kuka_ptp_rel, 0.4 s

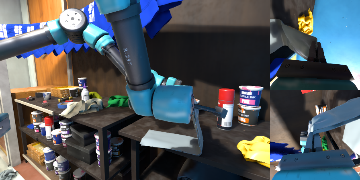R joints 3 53 105 -47 -52 -90, 784 -149 889, 76 63 -17, -13 -10 -99, 3. L joints -15 67 80 -49 -28 -75, 856 -90 887, 63 -69 -35, 25 -25 94, 3. Camera 437 -517 999, 38 91 -14, 92 -39 -2

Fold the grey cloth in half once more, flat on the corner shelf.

R: PTP_REL {A1 -0.47, A2 -0.21, A3 0.90, A4 0.91, A5 -0.36, A6 -0.78}
R: GRIP(0.0)
L: PTP_REL {A1 0.26, A2 -0.75, A3 1.44, A4 0.58, A5 -0.56, A6 -0.91}
L: GRIP(0.0)
